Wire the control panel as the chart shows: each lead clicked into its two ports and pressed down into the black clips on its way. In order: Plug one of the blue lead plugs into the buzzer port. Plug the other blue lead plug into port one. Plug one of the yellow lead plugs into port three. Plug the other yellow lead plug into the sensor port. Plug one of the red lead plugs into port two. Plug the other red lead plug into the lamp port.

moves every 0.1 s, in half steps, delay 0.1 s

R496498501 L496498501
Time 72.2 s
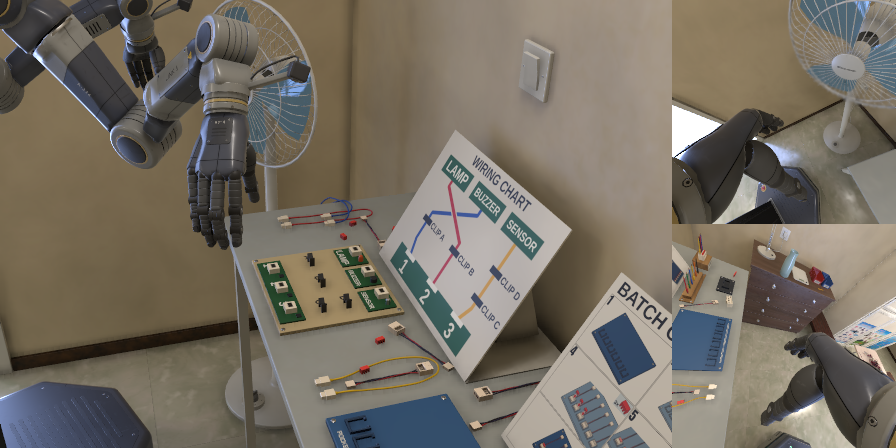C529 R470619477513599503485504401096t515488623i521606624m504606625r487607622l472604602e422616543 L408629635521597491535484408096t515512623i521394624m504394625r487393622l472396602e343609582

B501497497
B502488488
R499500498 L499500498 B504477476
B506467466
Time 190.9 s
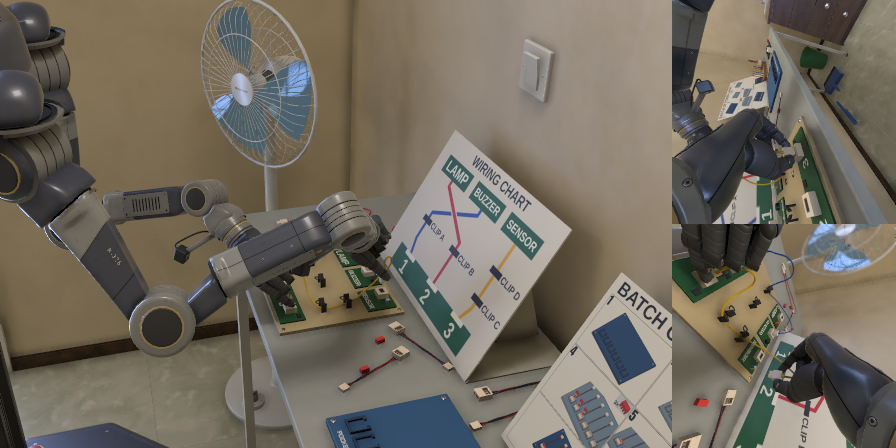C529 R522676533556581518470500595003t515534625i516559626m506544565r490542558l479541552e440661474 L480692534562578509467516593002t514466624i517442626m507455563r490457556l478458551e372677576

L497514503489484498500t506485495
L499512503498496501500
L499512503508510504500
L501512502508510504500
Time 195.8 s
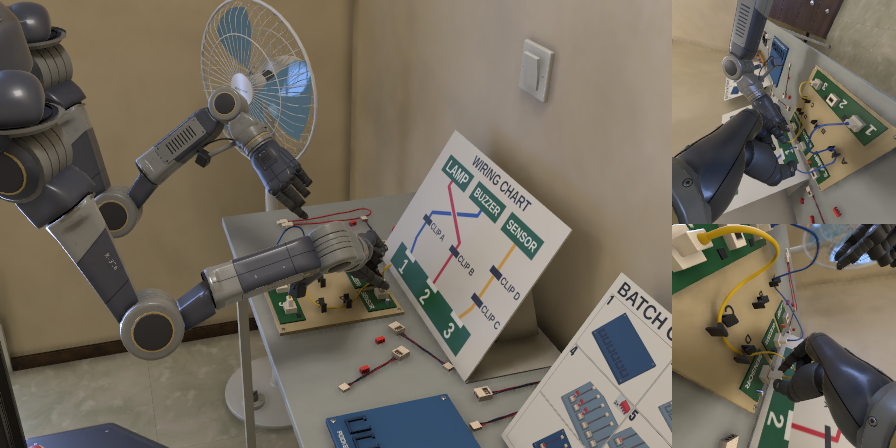C529 R523690546563575521475494597003t514534625i516559626m506544565r490542558l479541552e433667480 L484666573556581517471500596017t515476624i515430626m506456574r490460566l478461560e394670574

hold
hold
Rt502510497i501491497r499500499
hold
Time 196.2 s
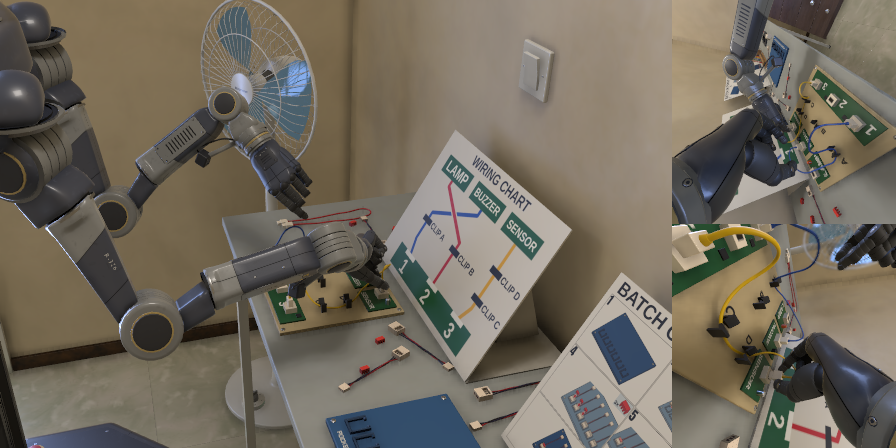C529 R523690546563575521475494597003t514534625i516559626m506544565r490542558l479541552e432667480 L484666573556581517471500596017t515476624i515430626m506456574r490460566l478461560e394670574

Rt503511497i502490497m500501499
Rt503512496i502488496r500501499l500501499
Rt503514495i502486495m500501498
R500502500503502501500t503515495i503485494r500501499
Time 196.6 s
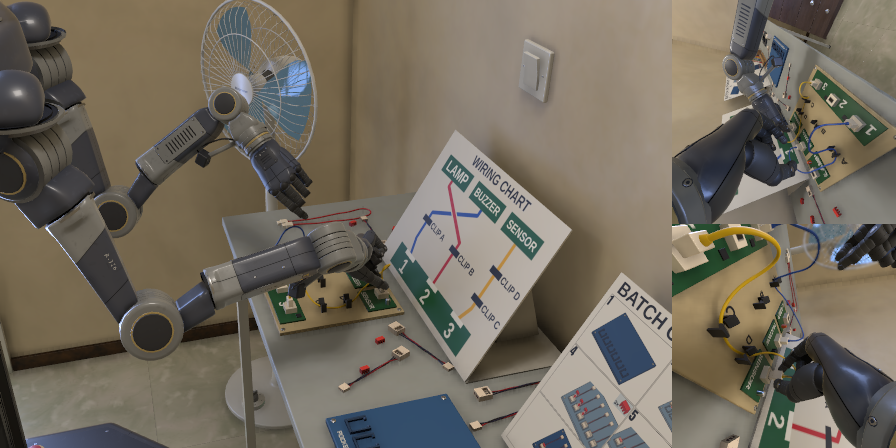C529 R523690546563575521475494597003t514534625i516559626m506545564r490543557l478542551e432667480 L484666573556581517471500596017t515476624i515430626m506456574r490460566l478461560e394670574

R500504500504506501500t502514496i502486495
R497504499509510501500t503512497i502488496r500500499
R499506496512514504500t503514496i502487496
R499506498512516504500t504516495i503485495
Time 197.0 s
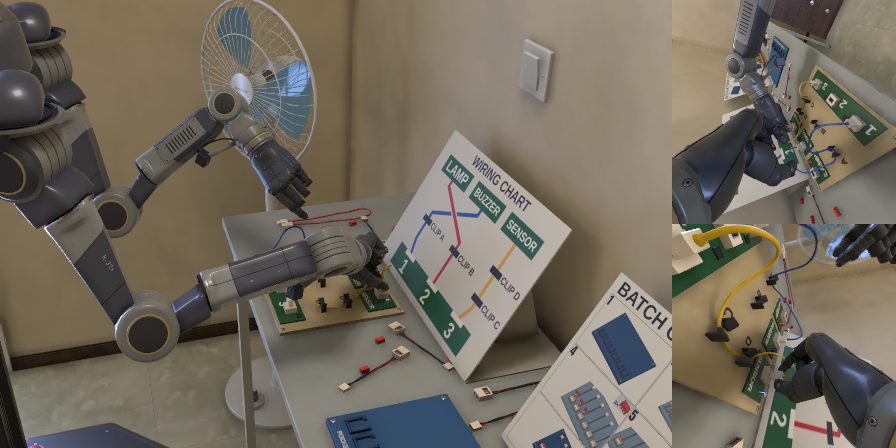C529 R523690546563574522482487597003t513534625i516559626m506545563r490543556l478542551e430669480 L484666573556581517471500596017t515476624i515430626m506456574r490460566l478461560e394670574

R497508499510512503500
R498508501500500500500i502483494
R498506501491488499500i502484494
R499506503487482498500t505514495
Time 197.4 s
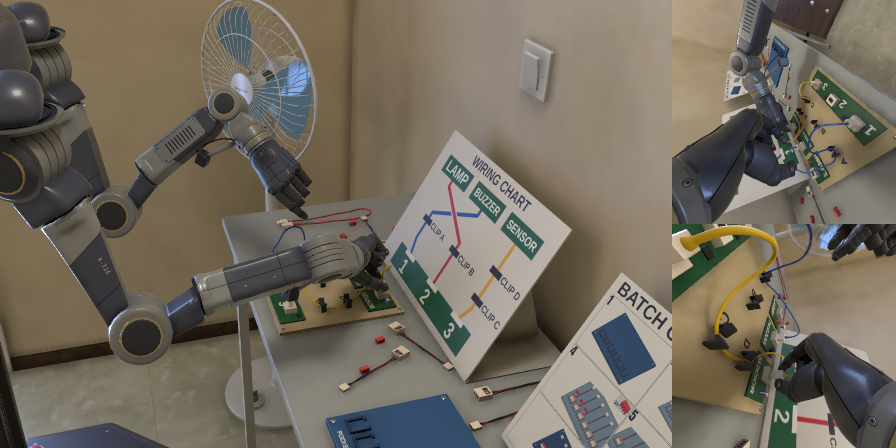C529 R523690546563574522482486597002t513535624i516560626m506545563r490543556l478542551e429669481 L484666573556581517471500596017t515476624i515430626m506456574r490460566l478461560e394670574

R499506503489484498500
R498506501497496499500
R497506499505508502500
R497504497505510502500
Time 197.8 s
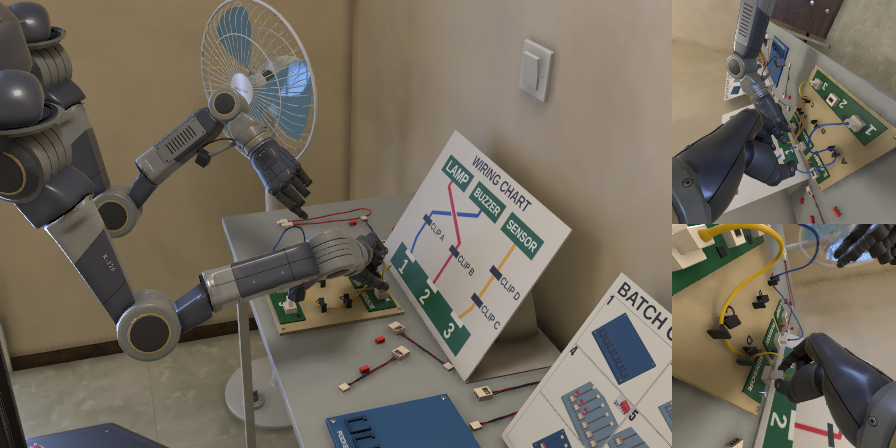C529 R523690546563574523479488597002t513535624i517559626m506545563r490543556l478542551e431668480 L484666573556581517471500596017t515476624i515430626m506456574r490460566l478461560e394670574

Rt506515496
hold
hold
R497508499505504502500
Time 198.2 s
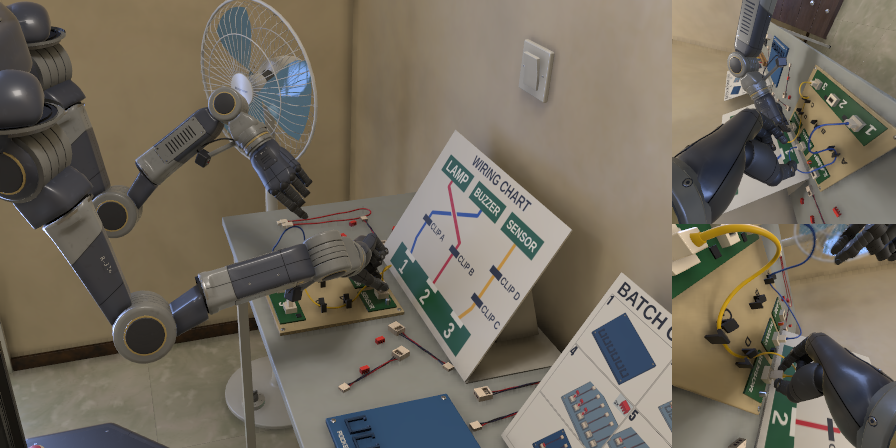C529 R523690546564574522481487597002t514535624i517559626m506545563r490543556l478542551e430669481 L484666573556581517471500596017t515476624i515430626m506456574r490460566l478461560e394670574

R499510498510510505500
R497510499512510504500
R497510499510506503500
R497510499499496503500
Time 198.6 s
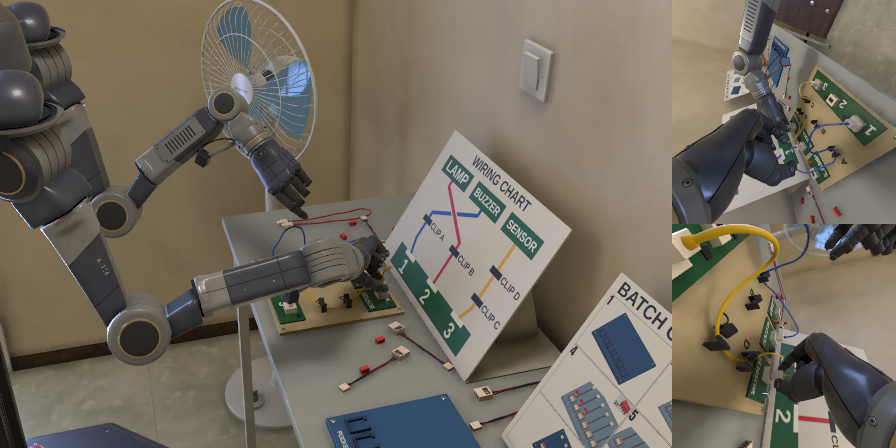C529 R523691546563573524487479597002t513535624i517559626m506545563r490543556l478542551e427670481 L484666573556581517471500596017t515476624i515430626m506456574r490460566l478461560e394670574

R498508501489486500500
R499508503484480497500t507515495
R497508503486482496500
R496508501496496499500
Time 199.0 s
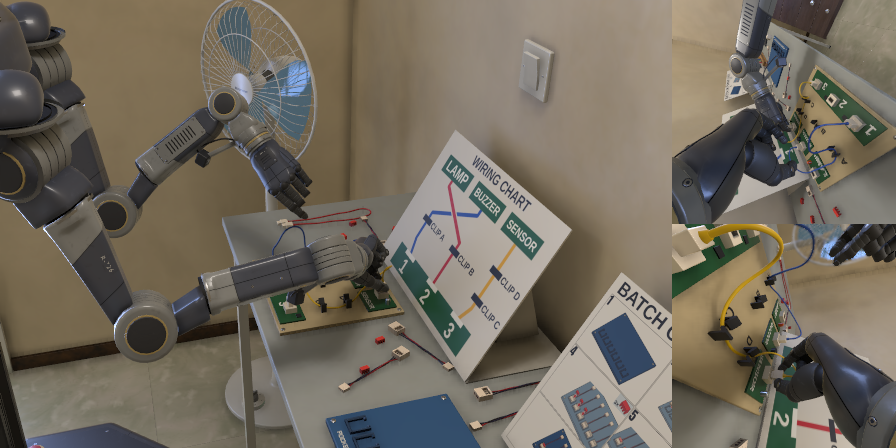C529 R523691546562574525475488596002t514535625i517559626m506545563r490543556l478542551e431668480 L484666573556581517471500596017t515476624i515430626m506456574r490460566l478461560e394670574

R496508499506510504500
R497508499508510504500
hold
hold
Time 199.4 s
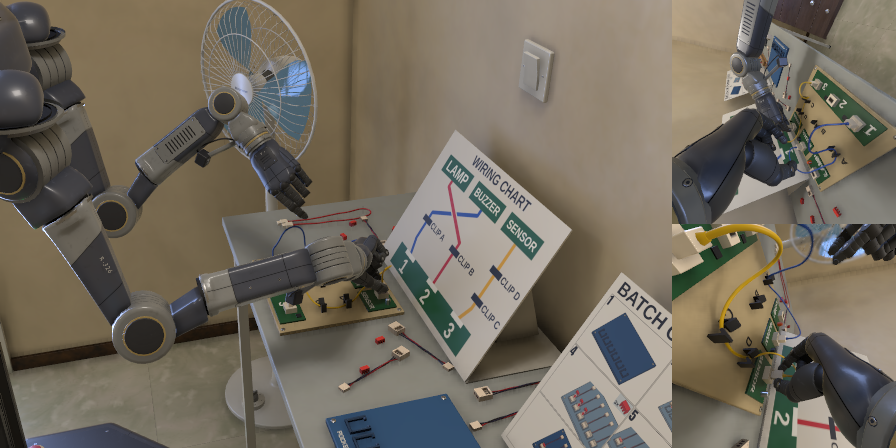C529 R523691546563574525480484597002t514535624i517559626m506545563r490543556l478542551e429669481 L484666573556581517471500596017t515476624i515430626m506456574r490460566l478461560e394670574

R497508499505508502500
R497510499508512504500
R496510501501502502500
R497510503491490499500
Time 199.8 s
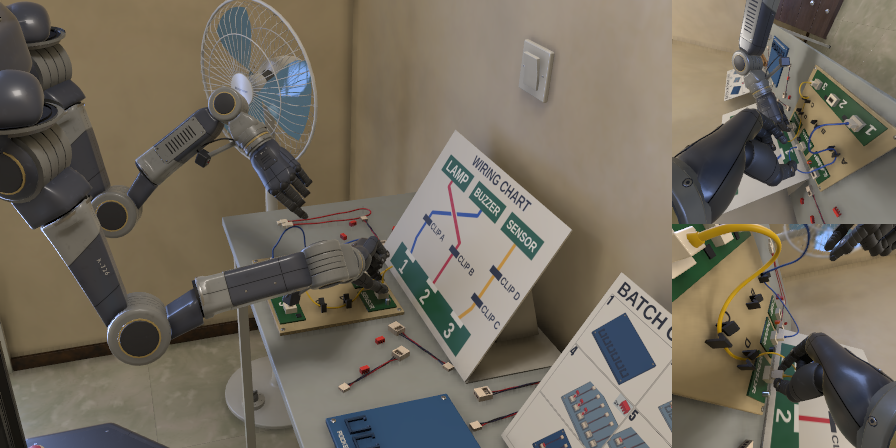C529 R523691546563573525484481597002t514535624i517559626m506545563r490543556l478542551e428670481 L484666573556581517471500596017t515476624i515430626m506456574r490460566l478461560e394670574

R497510503487482498500
R497510503487484498500
R496512501496496501500
R496512499506510504500
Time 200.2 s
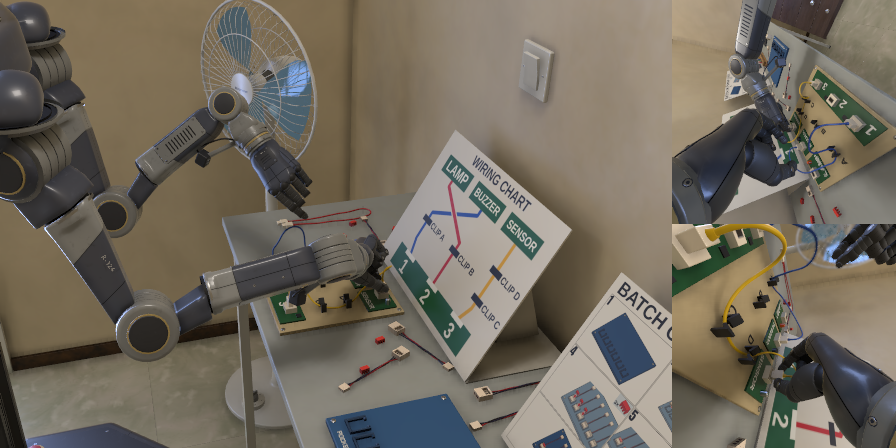C529 R523691546562574526476487596002t514535624i517559626m506545563r490543556l478542551e431668481 L484666573556581517471500596017t515476624i515430626m506456574r490460566l478461560e394670574

R496512499510516505500
R497512499510516505500
R498510501501502502500
R496508501493490498500
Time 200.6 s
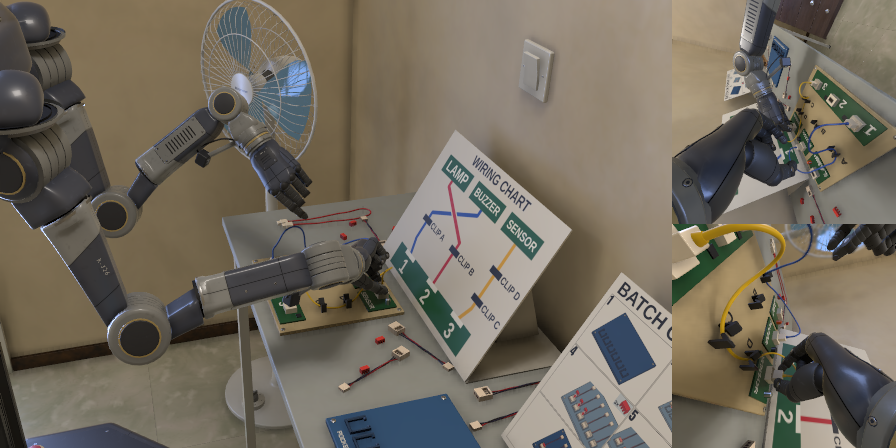C529 R523692546563574524484481597002t514535624i517559626m506545563r490543556l478542551e428670481 L484666573556581517471500596017t515476624i515430626m506456574r490460566l478461560e394670574

R496508501494490500500t507515495
R498506501496496501500
hold
hold
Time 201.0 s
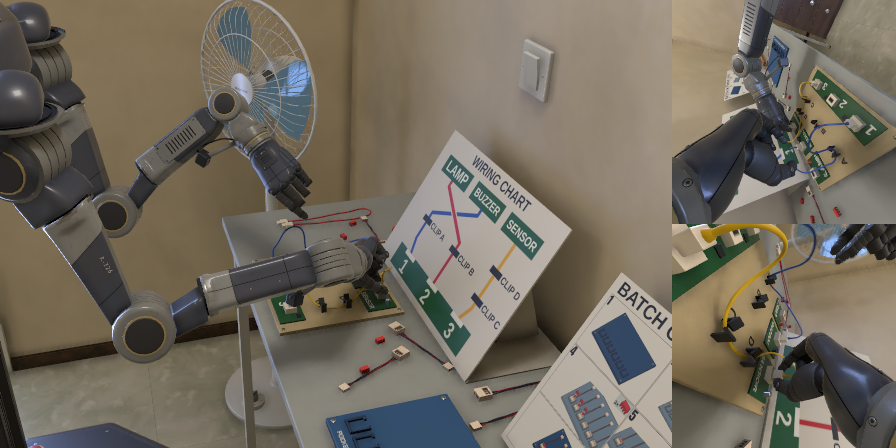C529 R523692546562574525480484597002t515535624i517559626m506545563r490543556l478542551e430669481 L484666573556581517471500596017t515476624i515430626m506456574r490460566l478461560e394670574

Rt503508498i500492498
R496506501t499500500i500500501
R496502501t500498500i500501500
R498500501t501497500i501502499
R498494501t501496500i500503499
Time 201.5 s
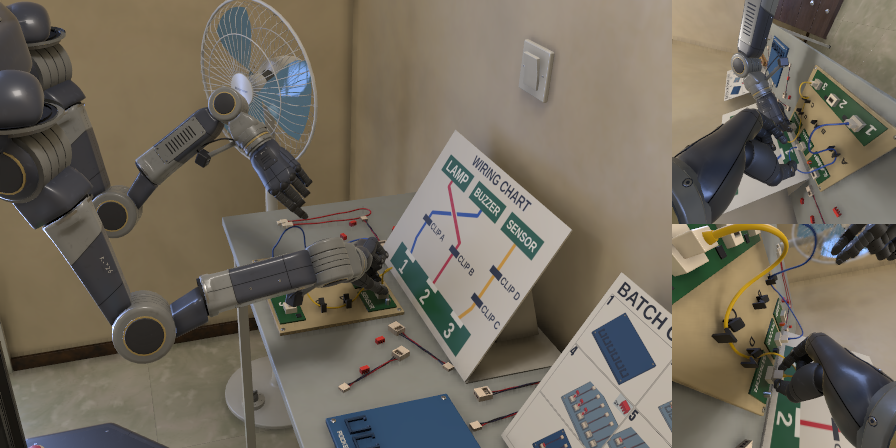C529 R523692546562574525480485597005t514533625i516561627m506545563r490543556l478542551e430669481 L484666573556581517471500596017t515476624i515430626m506456574r490460566l478461560e394670574

R497490499t501492500i500508500m500500502r500499502l500499501
R497486499t500490500i499510500m500501504r500499504l500499503
R498484501i499507500m500499504l500499503
R494472500492496503500m500500506r500499506l501498506e520488491
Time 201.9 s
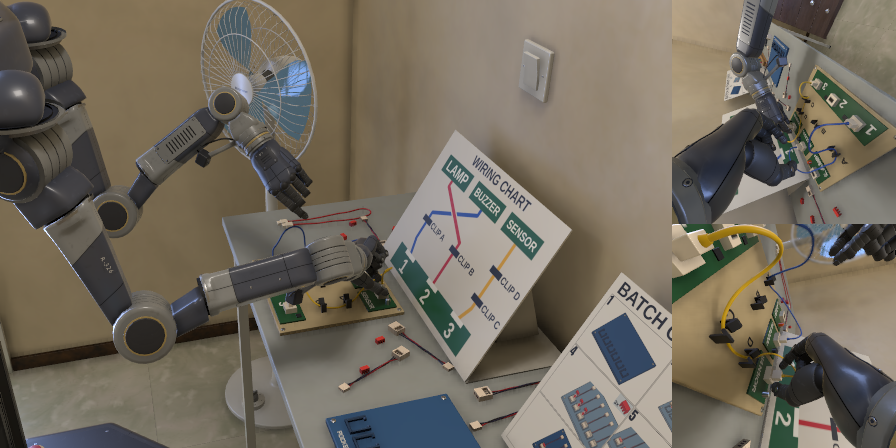C529 R523690546562574525480485597018t515525625i516570626m506546565r490542559l478541553e430669481 L484666573556581517471500596017t515476624i515430626m506456574r490460566l478461560e394670574

R489458500486492507500m500500505r500499505l500500503e536478487
R485442499478488510500m500500505r500499505l500500503
R480430497476486511500m500500502r500499503l500500502
R478418486484490503500m500500502l501499503
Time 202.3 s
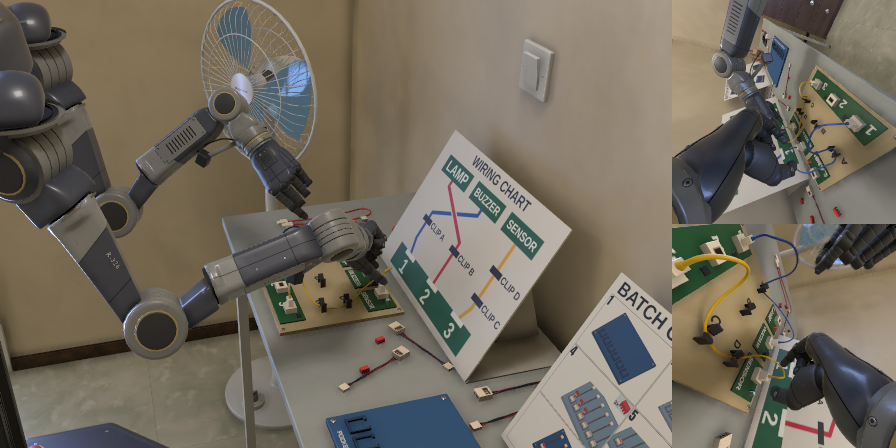C529 R520680545556580519474495596021t515522625i516571626m506545571r490541565l478540557e439663478 L484666573556581517471500596017t515476624i515430626m506456574r490460566l478461560e395670574

R480418473494496494500m500500501r500500501l501499502
R491448446501498491500
R504486420504500492500m500499501
R514516408504500492500
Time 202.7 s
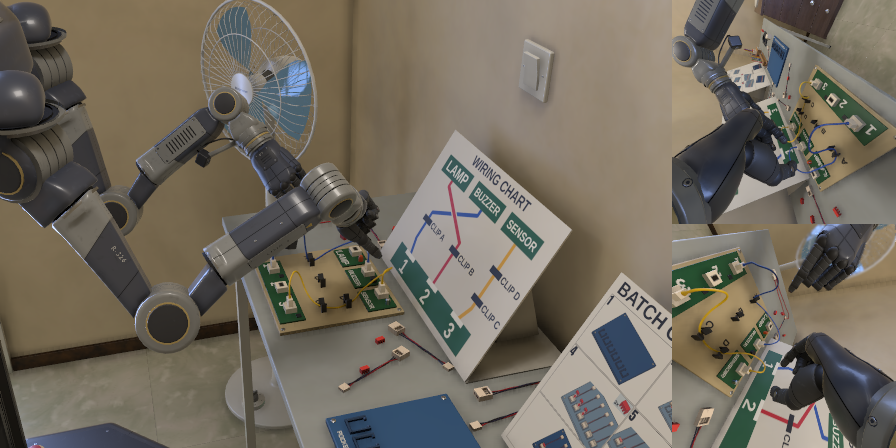C529 R518667536559579518470500596021t515522625i516571626m506545573r490540566l479539560e438662473 L484666573556581517471500596017t515476624i515430626m506456574r490460566l478461560e395670574

R517532409502500493500m500499501
R519538410501500496500
R519542415501500496500m500500501
R517552428501500496500
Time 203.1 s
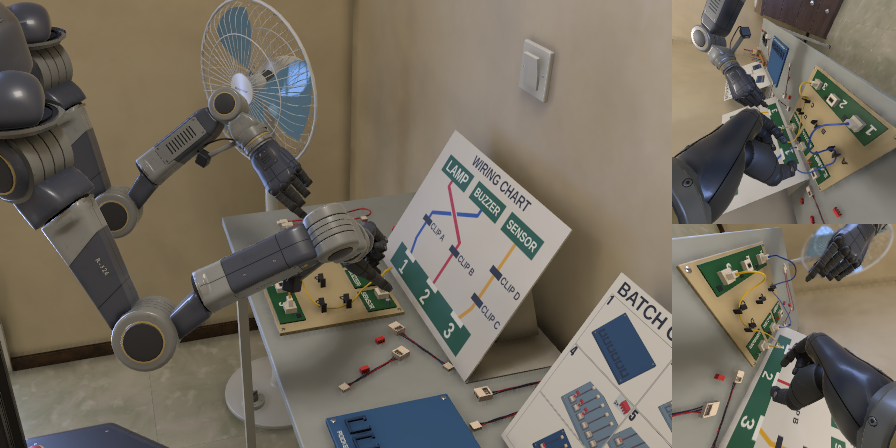C529 R523674516562576519470500596021t515522625i516571626m506544574r490540566l479539560e433664469 L484666573556581517471500596017t515476624i515430626m506456574r490460566l478461560e395670574

R516562443
R513564466
R510562481
R507556491
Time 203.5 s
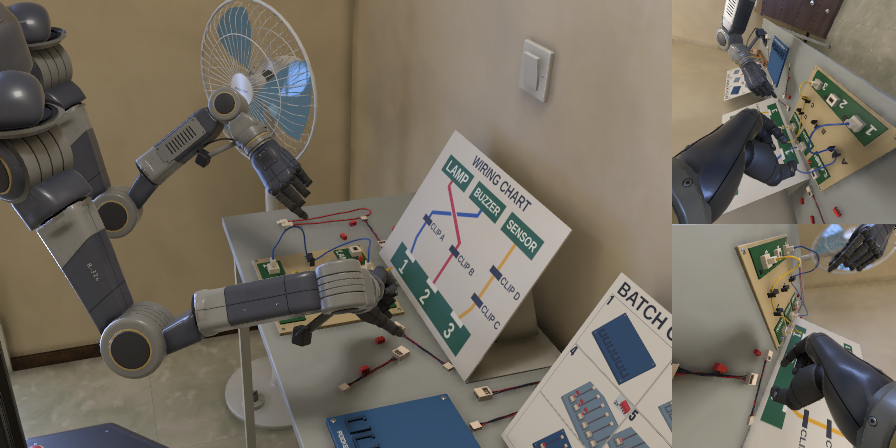C529 R526688505563575520470500595021t515522625i516571626m506544574r490540566l479539560e431665468 L484666573556581517471500596017t515476624i515430626m506456574r490460566l478461560e395670574

R505546496e497500499
R502536499
R501528497
R504516492
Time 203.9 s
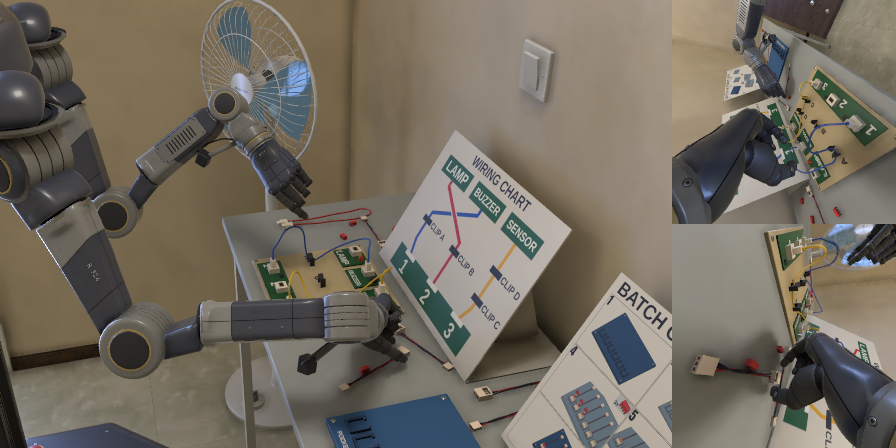C529 R528698504563575520470500595021t515522625i516571626m506544574r490540566l479539560e431665468 L484666573556581517471500596017t515476624i515430626m506456574r490460566l478461560e395670574

R511506483
R516504479t501500500
R518504479i500497499
R517504477t502500500
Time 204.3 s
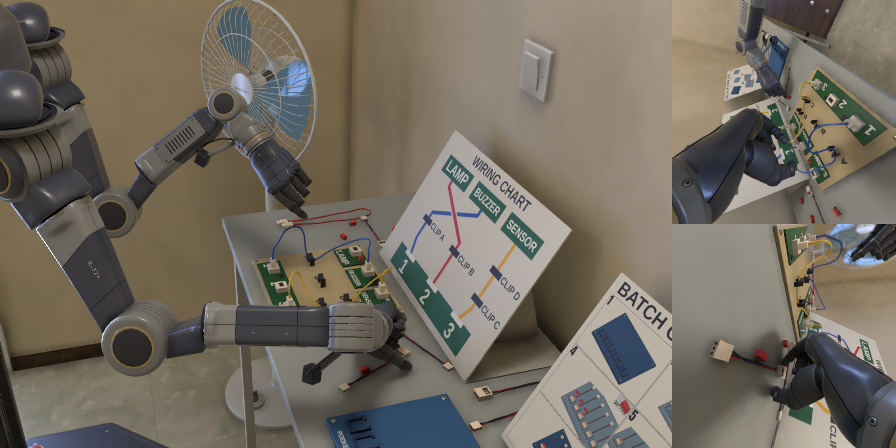C529 R530698501563575520470500595021t514522624i515574626m506544574r490540566l479539560e434663467 L484666573556581517471500596017t515476624i515430626m506456574r490460566l478461560e395670574

R515504476i501496499
R513504476
R511504477
R511504477t503498500
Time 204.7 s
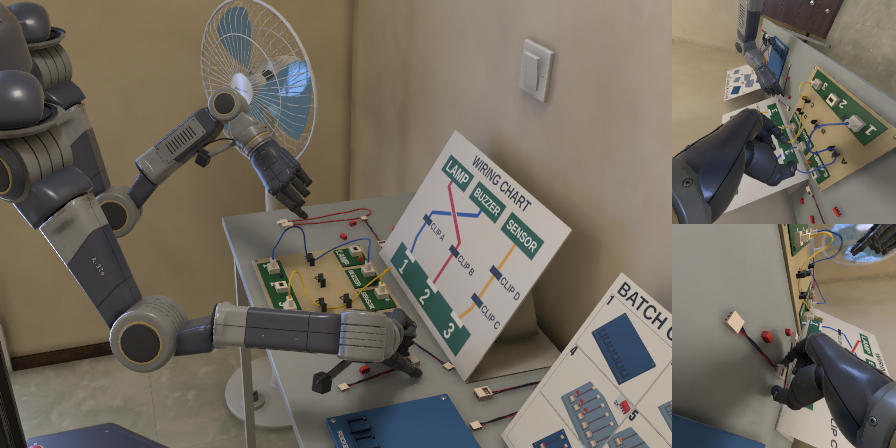C529 R534698496564575520470500595019t514524624i515572625m506544574r490540566l479539560e437660466 L484666573556581517471500596017t515476624i515430626m506456574r490460566l478461560e395670574

R510502480
R503496490
R494486502
R488470508
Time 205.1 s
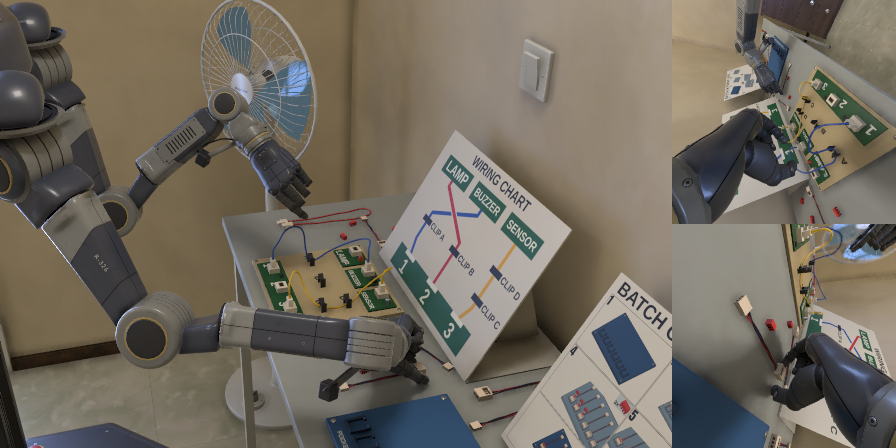C529 R536698493563575520470500595020t516522624i516570625m506544574r490540566l479539560e439659465 L484667573556581517471500596017t515476624i515430626m506456574r490460566l478461560e395670574

R486456509t500500501i500501500
R484454510t499500500
R486460509
R491476505
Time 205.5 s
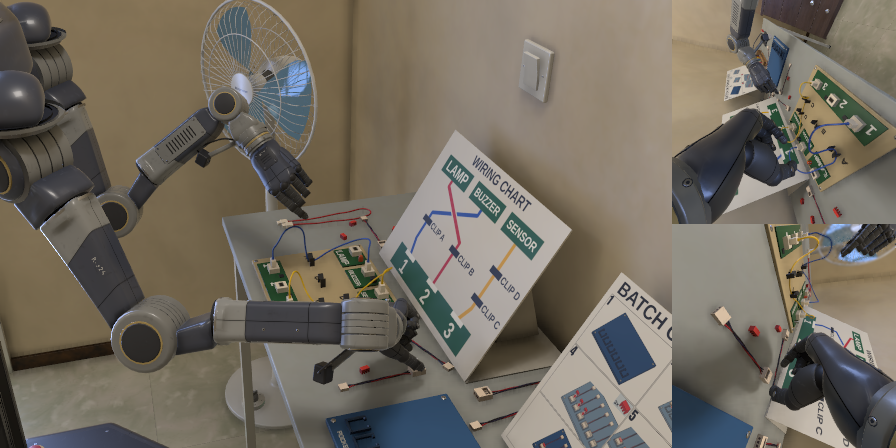C529 R533690495563575519470500596020t516522624i516571625m506544574r490540566l479539560e437660464 L484666573556581517471500596017t515476624i515430626m506456574r490460566l478461560e395670574

R496490501t499500500
hold
hold
R491476510t500504500i500498500 L486498522501500497500t500497500i500505500
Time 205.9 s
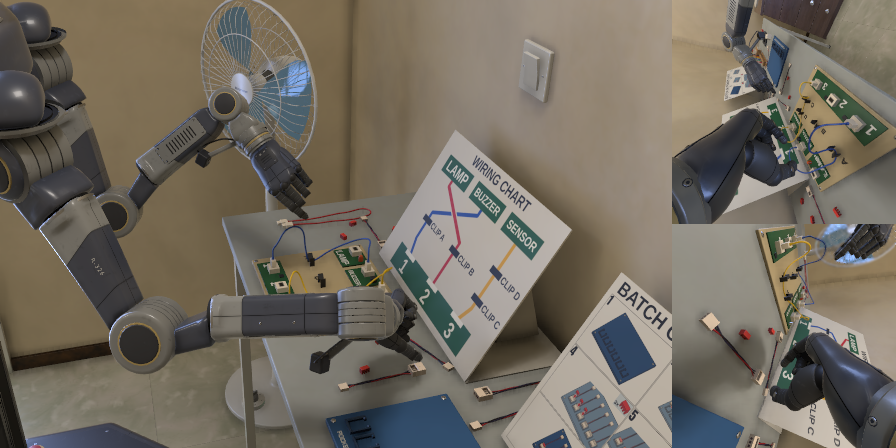C529 R533688495563575519470500596020t515522624i516571625m506544574r490540566l479539560e437660464 L484666573556581517471500596017t515476624i515430626m506456574r490460566l478461560e395670574

R485450518501500497500t500505500i499497500 L475498545504500492500t500496500e486508509
R479428524 L468496564503500490500e481512513
R474416528t500504500i500497500e501494491 L463498575503500490500t500499500i500503499e479512520
R468414537i500497500e504494492 L460500584504498488500t501495499i501507498m500500499r500500499l501500499e477514525
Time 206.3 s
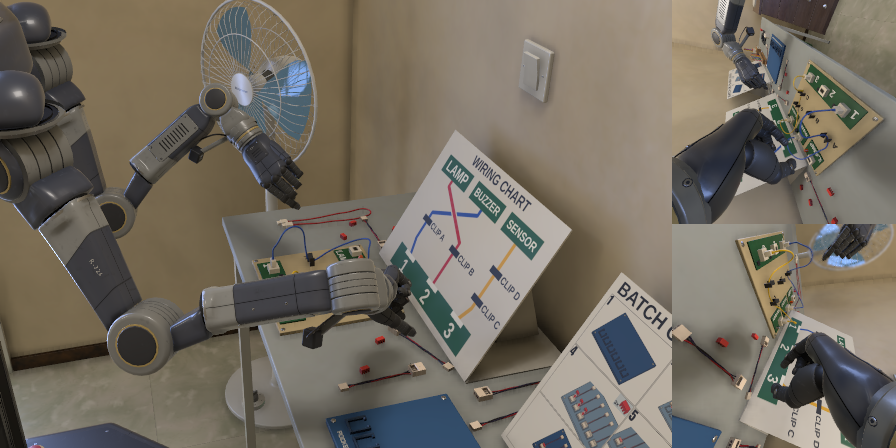C529 R529674500564574520471500596014t515527624i515568625m506544574r490540566l479539560e436660463 L478666586561577519471500596011t515472624i515435625m506456574r490460566l478461560e390672577

R464418549t500499500i500499500 L458506587504498488500t501500500i500502500m500500501r500500499e474514524
R459432563t500504499i500497499m500500499r500500499 L463518587504498488500t500496499i500505499m500500499e474514522
R454448575t500501500i500498500m500499500r500500499 L469532585502498489500t501493498i501507498m500500497r500500497l500500497e471512519
R450470586t500504499i500497499m500500499 L474546577503498490500t499501501i499497501m500500501r500500501l500500501
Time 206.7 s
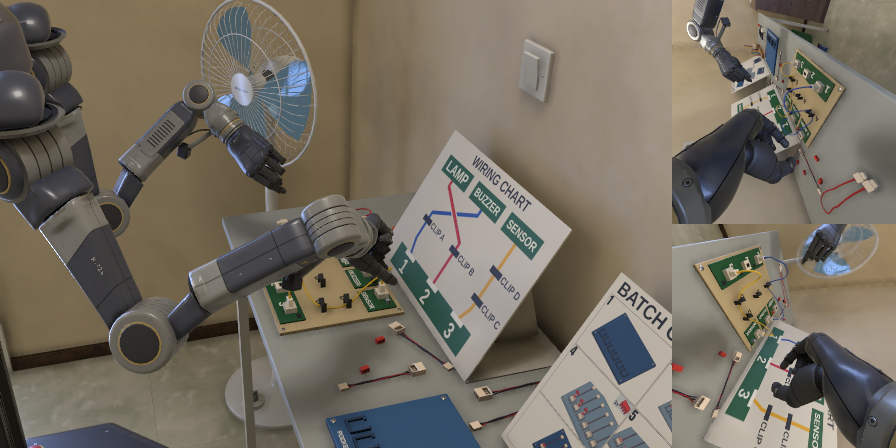C529 R520659513564574520471500596010t515530624i515565624m506544574r490540566l479539560e437660465 L471670604567571521470500595004t516468623i516441624m506456573r490460565l479461559e384675582

R449482590t500508498i501493498m500500498r500500498l500500498 L480554569504496492500m500500502l500500501
R449486590t501513497i502488497m500500497r500500497l501500497 L484558557502496493500t499505502m500500502r500500502
R449488590501500497500t501511497m500500497r500500497 L487558543502496493500
R450490592t500493502i499506502m500500502r500500502l500500502 L492556526504498492500
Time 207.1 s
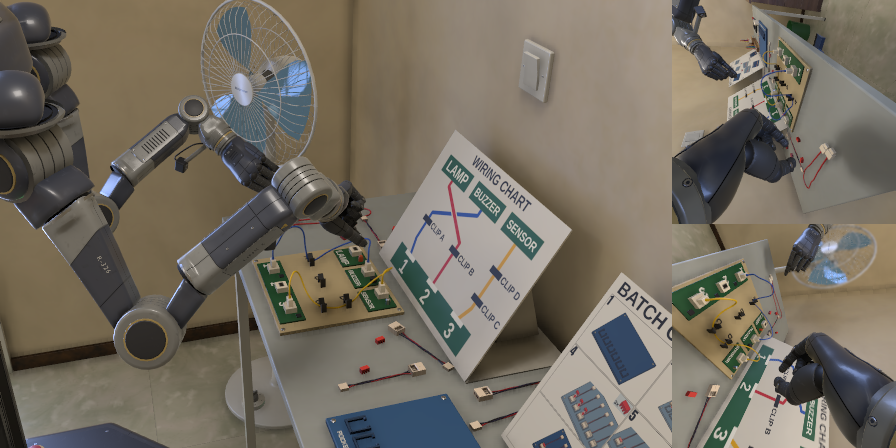C529 R509656532564574520471500596000t516540621i517555622m506543571r490540563l479539557e435664471 L468682617571567524467500595010t515471625i515436626m506456574r490460566l479461560e376678584

R452492593500500500500i498510503m500500502r500500502l500500502 L496552514504498492500
R454496592t499489503 L498546505504500492500
R457500594m500500502r500500501l500500501 L498538501504500492500
R459504595 L499520498
